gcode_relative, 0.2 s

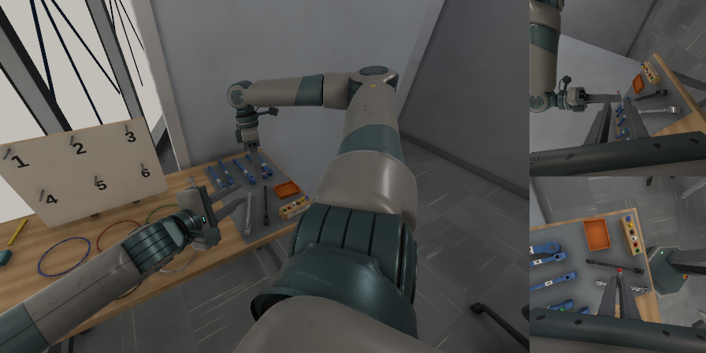R 389 -619 140, -24 10 -97, -51 83 21, 8. L 360 -446 203, -5 -95 -29, -41 29 -87, 28. Camera 93 -81 626, 35 -69 -63, -89 -45 0

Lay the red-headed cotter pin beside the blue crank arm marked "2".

T1 G91 G1 X1.6 Y-35.6 Z-12.1 A-0.9 B-3.4 C5.5 S0.0
T2 G91 G1 X0.4 Y0.6 Z0.2
